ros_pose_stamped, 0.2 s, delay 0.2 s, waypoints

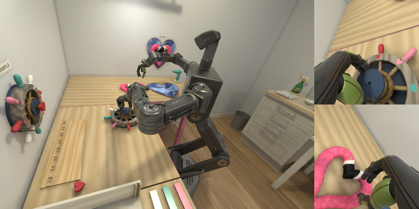R 472 -321 148, -1 0 -100, 87 -50 0, 28, tips 15 26 124, 23 69 125, 7 69 125, -10 41 66, -21 39 60. L 449 136 79, 1 0 -100, -86 50 -1, 62, tips 15 -7 125, 24 -83 126, 6 -84 125, -10 -42 56, -22 -42 51. Base. Camera 198 861 609, 6 -85 -52, -98 -16 15
right_pose: {position: {x: 0.4718, y: -0.3206, z: 0.1480}, orientation: {x: -0.866, y: -0.500, z: 0.002, w: 0.001}}
right_gripper: {position: 0.0282}
right_thumb: {thumb_x: 0.0152, thumb_y: 0.0256, thumb_z: 0.1240}
right_index: {index_x: 0.0233, index_y: 0.0688, index_z: 0.1253}
right_middle: {middle_x: 0.0067, middle_y: 0.0687, middle_z: 0.1247}
right_ring: {ring_x: -0.0100, ring_y: 0.0407, ring_z: 0.0657}
right_little: {little_x: -0.0211, little_y: 0.0393, little_z: 0.0598}
left_pose: {position: {x: 0.4485, y: 0.1364, z: 0.0792}, orientation: {x: -0.498, y: 0.867, z: -0.003, w: 0.003}}
left_gripper: {position: 0.0618}
left_thumb: {thumb_x: 0.0146, thumb_y: -0.0067, thumb_z: 0.1246}
left_index: {index_x: 0.0237, index_y: -0.0833, index_z: 0.1256}
left_middle: {middle_x: 0.0062, middle_y: -0.0836, middle_z: 0.1251}
left_ring: {ring_x: -0.0100, ring_y: -0.0422, ring_z: 0.0561}
left_little: {little_x: -0.0218, little_y: -0.0416, little_z: 0.0508}
base: {forward: 0.0000, left: 0.0000, turn_left: 0.000}

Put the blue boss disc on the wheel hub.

right_pose: {position: {x: 0.4722, y: -0.3201, z: 0.1481}, orientation: {x: -0.869, y: -0.495, z: 0.001, w: 0.002}}
right_gripper: {position: 0.0279}
right_thumb: {thumb_x: 0.0145, thumb_y: 0.0250, thumb_z: 0.1246}
right_index: {index_x: 0.0233, index_y: 0.0686, index_z: 0.1253}
right_middle: {middle_x: 0.0067, middle_y: 0.0693, middle_z: 0.1241}
right_little: {little_x: -0.0216, little_y: 0.0393, little_z: 0.0591}
left_pose: {position: {x: 0.4481, y: 0.1357, z: 0.0721}, orientation: {x: -0.503, y: 0.864, z: -0.002, w: 0.004}}
left_gripper: {position: 0.0471}
left_thumb: {thumb_x: 0.0157, thumb_y: -0.0194, thumb_z: 0.1240}
left_index: {index_x: 0.0233, index_y: -0.0780, index_z: 0.1249}
left_middle: {middle_x: 0.0063, middle_y: -0.0794, middle_z: 0.1248}
left_ring: {ring_x: -0.0105, ring_y: -0.0417, ring_z: 0.0567}
left_little: {little_x: -0.0213, little_y: -0.0412, little_z: 0.0516}
base: {forward: 0.0001, left: -0.0002, turn_left: 0.000}
